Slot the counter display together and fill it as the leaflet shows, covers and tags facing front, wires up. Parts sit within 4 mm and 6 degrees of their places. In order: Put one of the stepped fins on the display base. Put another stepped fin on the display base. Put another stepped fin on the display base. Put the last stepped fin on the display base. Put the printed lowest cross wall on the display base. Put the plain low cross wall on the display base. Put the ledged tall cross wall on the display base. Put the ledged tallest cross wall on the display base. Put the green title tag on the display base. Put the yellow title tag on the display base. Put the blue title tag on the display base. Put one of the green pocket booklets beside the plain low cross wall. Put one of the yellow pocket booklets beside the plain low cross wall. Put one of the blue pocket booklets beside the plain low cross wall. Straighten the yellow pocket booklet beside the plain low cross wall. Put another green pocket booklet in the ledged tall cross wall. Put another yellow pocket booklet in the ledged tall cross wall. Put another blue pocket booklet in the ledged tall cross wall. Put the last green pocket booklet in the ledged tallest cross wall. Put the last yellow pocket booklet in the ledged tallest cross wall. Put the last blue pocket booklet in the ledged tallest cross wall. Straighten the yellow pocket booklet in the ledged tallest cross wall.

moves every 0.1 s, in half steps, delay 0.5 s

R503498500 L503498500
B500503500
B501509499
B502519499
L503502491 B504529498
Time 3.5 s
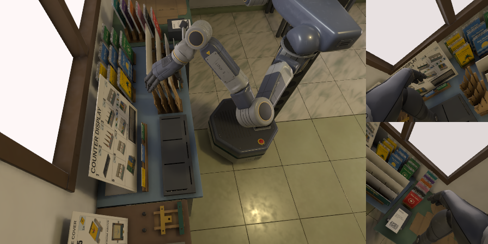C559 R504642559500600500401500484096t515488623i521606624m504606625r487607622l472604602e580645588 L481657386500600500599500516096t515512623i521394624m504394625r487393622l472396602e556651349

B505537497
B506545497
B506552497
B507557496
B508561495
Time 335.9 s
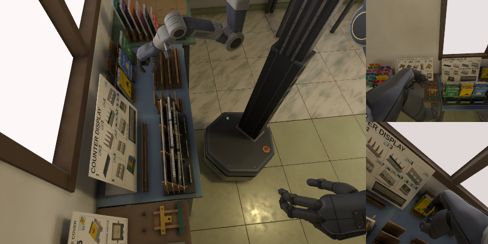C559 R459676420494600499400494493011t515529624i515565625m507543574r490540566l478539559e549663454 L557614280471583548591509540056t515489624i524418625m506417625r490460566l478461560e640619310

R447510599501500496500
R447510596500498497500
R447510599500498497500
R448510597500500497500
R447508599501500499500
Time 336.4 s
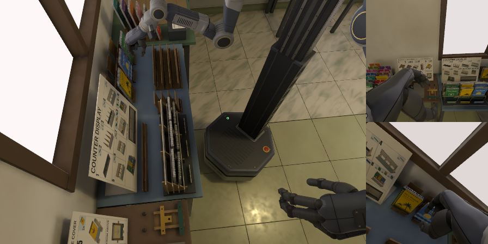C559 R444679447498600499400498492011t515529624i515565625m507543574r490540566l478539559e540662458 L557613280471583548591509540056t515489624i524418625m506417625r490460566l478461560e640619310

R448508597501500499500e447462549
R450514593500500497500
R449524585500500497500
R457532562501500499500
R468540530
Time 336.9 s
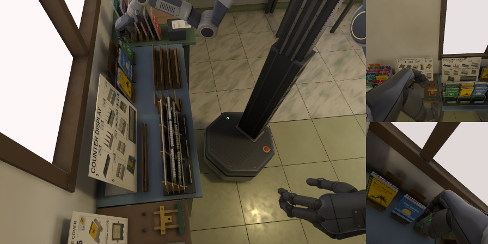C559 R429682474503600500400502491011t515529624i515565625m507543574r490540566l478539559e525657469 L557613280471583548591509540056t515489624i524418625m506417625r490460566l478461560e640619310

R482534510
R494516500
hold
hold
hold
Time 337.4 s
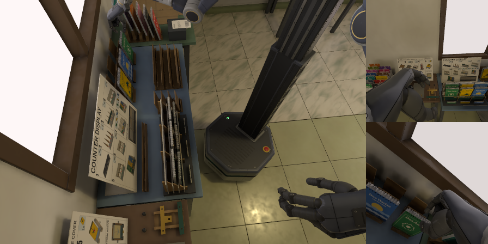C559 R415687497506600500401506491011t515529624i515565625m507543574r490540566l478539559e511646480 L557613280471583548591509540056t515489624i524418625m506417625r490460566l478461560e640619310

hold
hold
R503500497
hold
hold
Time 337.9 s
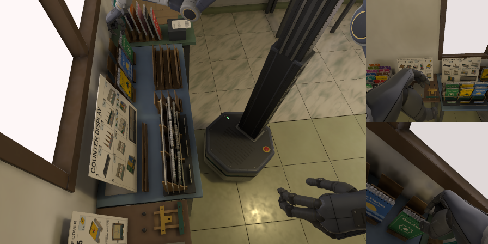C559 R412692499505600500401505491011t515529624i515565625m507543574r490540566l478539559e509644480 L557613280471583548591509540056t515489624i524418625m506417625r490460566l478461560e640619310

hold
R504514501500498500500
R506530500
R508538500
R509534503
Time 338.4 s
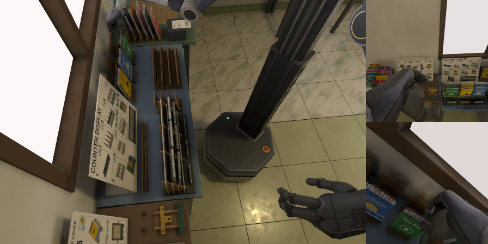C559 R413692498505600500401505491011t515529624i515565625m507543574r490540566l478539559e509644480 L557613280471583548591509540056t515489624i524418625m506417625r490460566l478461560e640619310

R506518503
R504504501
hold
hold
hold
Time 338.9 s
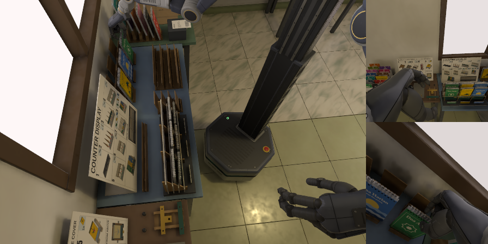C559 R414699498506600500401506490011t515529624i515565625m507543574r490540566l478539559e510645479 L557613280471583548591509540056t515489624i524418625m506417625r490460566l478461560e640619310

hold
Rt500504500i500496500
hold
Ri500496500
Rt500503500i500496500
Rt500503500i500496500
Rt500503500i500495500
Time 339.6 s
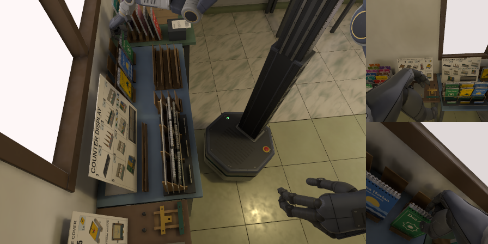C559 R414700498505600501401505490010t515529624i515565625m507543574r490540566l478539559e510646479 L557613280471583548591509540056t515489624i524418625m506417625r490460566l478461560e640619310

Rt500503500i500495500
Rt500504500
Rt501502500i501497499
Rt501507498i501492497m500500498r500501498l500501499
Rt501511496i502487495m500500497r500500497l501500497
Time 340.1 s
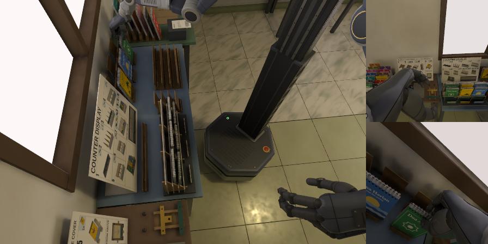C559 R414700498505600501401505490002t515534624i516559625m507544574r490540566l478539559e510646479 L557613280471583548591509540056t515489624i524418625m506417625r490460566l478461560e640619310

Rt501512495m500500497r500500497l501501497
Rt501513496i502487495m500500497r500500497
Rm500500497r500500497l501501498
Rt501512496m500500497r500500497l500500498
Rm500500497r500500497l500500498
hold
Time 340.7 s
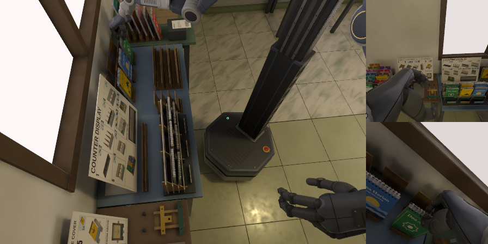C559 R414700498505600501401505490000t515536624i516556625m507544572r490540564l479539557e510646479 L557613280471583548591509540056t515489624i524418625m506417625r490460566l478461560e640619310

R500484500m500500497r500501497l500501498
R497458500
R497428500500500506500m500500497l500501498
R504406501499500510500m500501498r499501499
R510396501499500513500
R513392501497500514500e510502513
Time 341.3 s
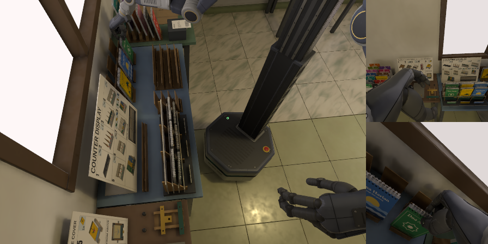C559 R414700498505600501401505490000t515537624i516556625m507544567r490540559l479540554e510646479 L557613280471583548591509540056t515489624i524418625m506417625r490460566l478461560e640619310

R514392494497500514500m500500499r500502499
R517394483499500513500
R523406464497500511500
R530422443497500509500
R535442423499498507500
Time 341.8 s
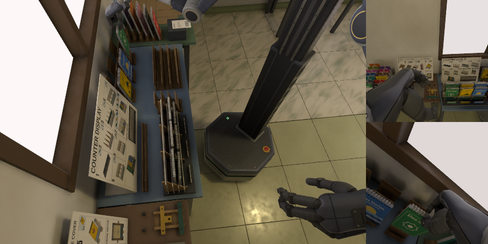C559 R414681498499600500401499490000t515536624i516556625m507545563r490542557l478541551e512646480 L557613280471583548591509540056t515489624i524418625m506417625r490460566l478461560e640619310

R538462409
R539482402499500501500
R540494400
R539500402e522520471
R539500402e519516474
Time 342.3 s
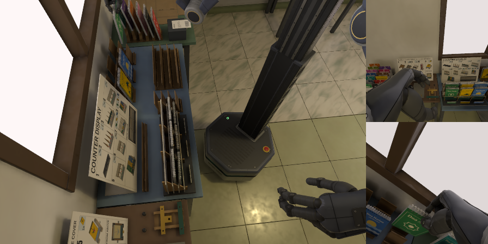C559 R418657492488599499401487490000t515536624i516556625m507545563r490543556l478541551e514648479 L557613280471583548591509540056t515489624i524418625m506417625r490460566l478461560e640619310

R539500402e515514473
R539500402e511510471
R537498400
R537498400
R538500403
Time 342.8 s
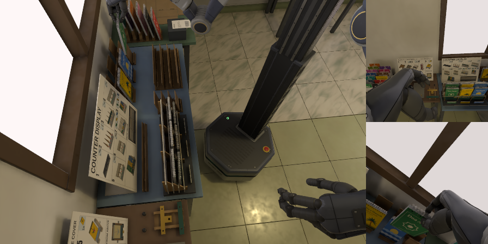C559 R429650464484599499402484490000t515536624i516556625m507545563r490543556l478541551e520654470 L557613280471583548591509540056t515489624i524418625m506417625r490460566l478461560e640619310

R538500403
R538500403
R539500402
R539498402e474490478
R538498403e467486474
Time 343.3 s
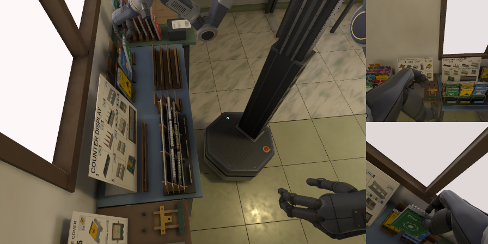C559 R439650436484599498402484490000t515536624i516556625m507545563r490543556l478541551e523657463 L557613280471583548591509540056t515489624i524418625m506417625r490460566l478461560e640619310

R538500403e464486465
R538500403
R538498403
R538498403
R539500402
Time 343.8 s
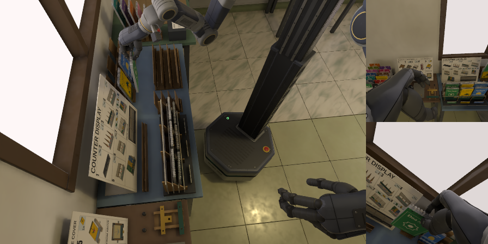C559 R449650408484599498402484490000t515536624i516556625m507545563r490543556l478541551e520657456 L557613280471583548591509540056t515489624i524418625m506417625r490460566l478461560e640619310

R538500403
R538498403e477466434
R538498403e480464431
R538498403
R539500404
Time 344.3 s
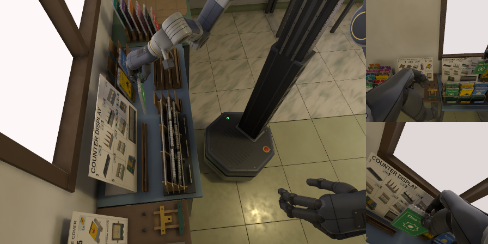C559 R458650384485599499402484490000t515536624i516556625m507545563r490543556l478541551e511652444 L557613280471583548591509540056t515489624i524418625m506417625r490460566l478461560e640619310

R538498403
R538498403
R538500406t502513496i502488496l500501500
R536504410499500499500
R530514429498500496500
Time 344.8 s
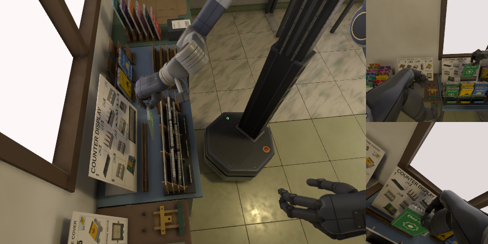C559 R470651353485599499402485490000t515536624i516556625m507545563r490543556l478541551e506644425 L557614280471583548591509540056t515489624i524418625m506417625r490460566l478461560e640619310

R519528457498502493500
R508528483500504494500
R501514499
R499500504499500499500
hold
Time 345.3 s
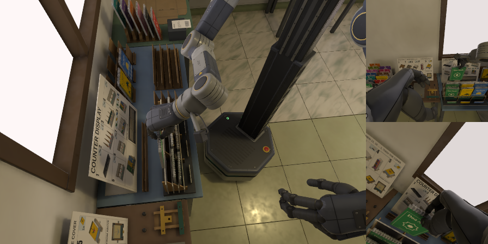C559 R480651326485599499402485490000t515537624i516556626m507545563r490543556l478542551e511632403 L557614280471583548591509540056t515489624i524418625m506417625r490460566l478461560e640619310

hold
hold
hold
R500498506
hold
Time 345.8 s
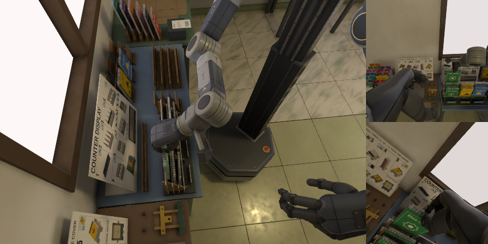C559 R483656319489599500401489492000t515537624i516556626m507545562r490543556l478542551e515629399 L557613280471583548591509540056t515489624i524418625m506417625r490460566l478461560e640619310

hold
hold
hold
Rl501499502
hold
